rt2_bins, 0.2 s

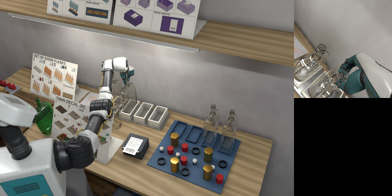R 704 -438 270, 0 0 -100, 94 -34 0, 18, tips 15 30 124, 23 63 125, 5 62 125, -11 43 56, -22 42 51. Base. Camera -726 -355 1328, 76 -11 -65, -20 -98 -8

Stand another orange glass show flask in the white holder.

0 128 128 128 128 128 128 194 128 122 129 128 132 129 128 133 129 128 128 128 128 128 128 128 128 128
